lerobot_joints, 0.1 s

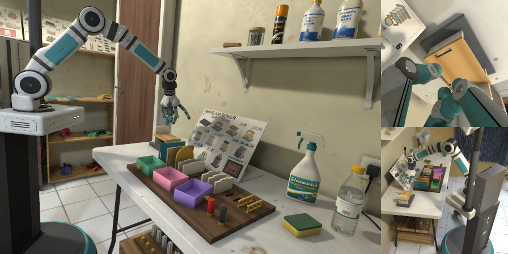R joints -26 31 92 10 47 -110, 605 306 929, 11 19 -98, -65 75 7, 20, tips 0 -18 146, -20 7 93, 11 15 147, -11 15 147, -98 -32 140. Torso joints 611. Base. Camera 730 -898 1153, -1 98 -20, 99 3 10
{"j1.pos": -26.5, "j2.pos": 31.0, "j3.pos": 91.7, "j4.pos": 9.6, "j5.pos": 47.1, "j6.pos": -109.9, "grip.pos": 13, "thumb_x.pos": 0.0, "thumb_y.pos": -18.5, "thumb_z.pos": 146.4, "index_x.pos": -19.9, "index_y.pos": 6.8, "index_z.pos": 92.9, "middle_x.pos": 10.7, "middle_y.pos": 14.6, "middle_z.pos": 147.0, "ring_x.pos": -10.6, "ring_y.pos": 14.6, "ring_z.pos": 146.6, "little_x.pos": -97.6, "little_y.pos": -31.8, "little_z.pos": 140.0, "t1.pos": 611.3, "forward.pos": 0.0, "left.pos": 0.0, "turn_left.pos": 0.0}

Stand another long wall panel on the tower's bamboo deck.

{"j1.pos": -20.5, "j2.pos": 32.6, "j3.pos": 88.0, "j4.pos": 8.9, "j5.pos": 52.3, "j6.pos": -113.9, "grip.pos": 13, "thumb_x.pos": 0.0, "thumb_y.pos": -18.4, "thumb_z.pos": 146.4, "index_x.pos": -20.0, "index_y.pos": 6.8, "index_z.pos": 93.5, "middle_x.pos": 10.8, "middle_y.pos": 14.9, "middle_z.pos": 146.9, "ring_x.pos": -10.7, "ring_y.pos": 15.2, "ring_z.pos": 146.7, "little_x.pos": -98.0, "little_y.pos": -31.7, "little_z.pos": 140.1, "t1.pos": 611.3, "forward.pos": 0.1, "left.pos": -0.1, "turn_left.pos": 0.0}
